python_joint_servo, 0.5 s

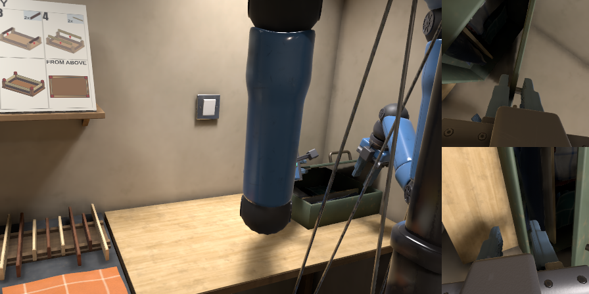R joints 33 -13 133 11 -103 -120, 360 -348 171, 32 1 -95, 95 2 32, 41. L joints -36 0 95 50 -34 59, 467 -188 188, 44 -86 -27, 45 -6 89, 21. Torso joints 755. Base. Camera -424 577 549, 85 -45 -26, -45 -89 5
right.servo_j([0.570, -0.231, 2.319, 0.185, -1.806, -2.090])
right.gripper.move(0.041)
left.servo_j([-0.635, 0.008, 1.657, 0.879, -0.589, 1.028])
left.gripper.move(0.021)
torso.move(0.755)
base.move(0.000, 0.000, 0.000)

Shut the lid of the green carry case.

right.servo_j([0.567, -0.224, 2.321, 0.185, -1.816, -2.086])
right.gripper.move(0.038)
left.servo_j([-0.679, -0.024, 1.509, 1.214, -0.401, 0.498])
left.gripper.move(0.020)
